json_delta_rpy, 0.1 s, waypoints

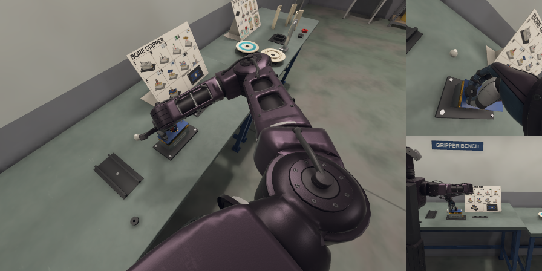R 486 -122 98, -10 1 -99, 99 -9 -10, 21, tips 8 20 104, 22 52 105, 4 54 106, -8 35 48, -18 34 44. Base. Camera 108 -44 618, 45 -33 -83, -60 -80 0

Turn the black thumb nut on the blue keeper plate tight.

{"arm": {"position": {"x": -0.5, "y": 0.2, "z": -0.6}, "rotation": {"roll": -0.1, "pitch": 0.2, "yaw": 0.5}, "grip": 0.36, "thumb": {"thumb_x": 1.1, "thumb_y": -4.0, "thumb_z": -0.5}, "index": {"index_x": 0.0, "index_y": 6.6, "index_z": -0.5}, "middle": {"middle_x": 0.0, "middle_y": 5.5, "middle_z": -0.5}, "ring": {"ring_x": -0.1, "ring_y": -0.8, "ring_z": 0.7}, "little": {"little_x": 0.0, "little_y": -0.3, "little_z": 1.4}}, "base": {"forward": 0.0, "left": 0.6, "turn_left": 0.0}}
